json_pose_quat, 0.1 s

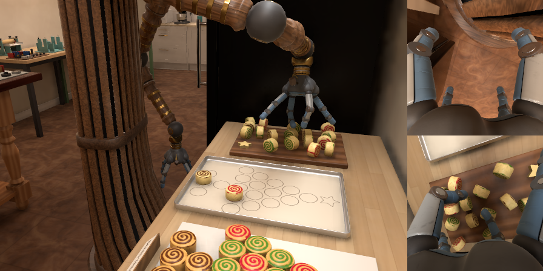R 647 -29 995, 1 -37 -93, -42 84 -34, 54, tips 0 -37 179, 146 0 158, 0 36 179, -145 0 158. L 65 299 524, -1 0 -100, -47 -88 0, 195, tips 0 110 179, 110 0 179, 0 -110 179, -110 0 179. Base. Camera 540 -1284 1442, -19 91 -38, 98 20 0
{"right": {"position": [0.647, -0.029, 0.995], "rotation": [0.034, 0.214, -0.959, 0.184], "gripper": 0.054, "thumb": [0.000, -0.037, 0.179], "index": [0.146, 0.000, 0.158], "middle": [0.000, 0.036, 0.179], "ring": [-0.145, 0.000, 0.158]}, "left": {"position": [0.065, 0.299, 0.524], "rotation": [0.001, 0.971, -0.241, -0.003], "gripper": 0.195, "thumb": [0.000, 0.110, 0.179], "index": [0.110, 0.000, 0.179], "middle": [0.000, -0.110, 0.179], "ring": [-0.110, 0.000, 0.179]}, "base": [0.000, 0.000, 0.000]}

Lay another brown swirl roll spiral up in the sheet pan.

{"right": {"position": [0.672, 0.020, 0.994], "rotation": [0.040, 0.163, -0.965, 0.203], "index": [0.145, 0.000, 0.158], "ring": [-0.147, 0.000, 0.157]}, "left": {"position": [0.066, 0.299, 0.524]}}
